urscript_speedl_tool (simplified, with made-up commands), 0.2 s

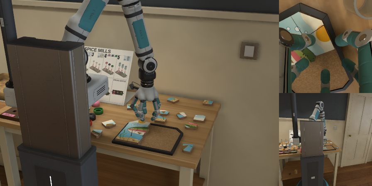R 29 716 1396, -1 100 -1, 99 1 -15, 61, tips 0 -40 145, 37 -12 145, 22 31 145, -23 31 145, -37 -12 145. Base. Camera 781, 0 40 92, 100 1 0

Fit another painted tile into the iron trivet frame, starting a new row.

speedl(in_tool([0.106, 0.136, -0.055, -0.05, -0.01, 0.00]), a=5)
rq_move(159)
set_thumb([0.000, 0.011, 0.000])
set_index([-0.009, 0.005, 0.000])
set_middle([-0.006, -0.007, -0.001])
set_ring([0.006, -0.007, 0.000])
set_little([0.009, 0.005, 0.000])
set_base([0.000, 0.000, 0.00])
